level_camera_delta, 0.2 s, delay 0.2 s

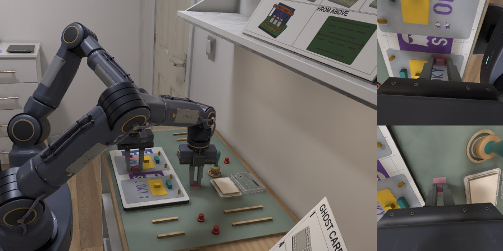R 62 602 987, 0 100 0, 99 0 12, 12. L -135 587 1034, 0 100 0, -95 0 -30, 29. Base. Camera 626, 3 39 92, 100 -7 0

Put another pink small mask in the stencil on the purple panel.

R500489501500500500496 L500489500500500500500
